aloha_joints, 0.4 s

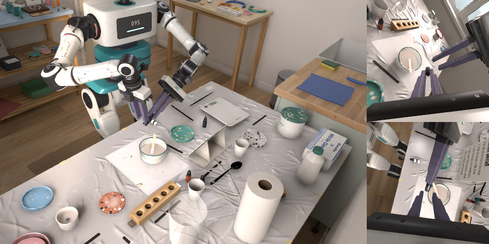R joints 68 47 -54 92 -93 101 -58, 496 -240 176, 0 23 -97, 99 15 3, 29. L joints 61 9 -65 79 -94 56 -149, 492 -180 159, 1 -80 -60, -39 -56 73, 14. Torso joints 338. Base. Camera 1276 -854 903, -54 60 -60, 70 71 8
[1.073, 0.161, -1.129, 1.379, -1.644, 0.984, -2.593, 0.11, 1.194, 0.827, -0.943, 1.609, -1.632, 1.767, -1.014, 0.23, 0.338, 0.000, 0.000, 0.000]

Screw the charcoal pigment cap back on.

[1.109, 0.431, -1.117, 1.651, -1.678, 1.111, -2.088, 0.08, 1.293, 0.638, -1.207, 1.711, -1.907, 1.781, -1.135, 0.21, 0.337, 0.000, 0.000, 0.000]
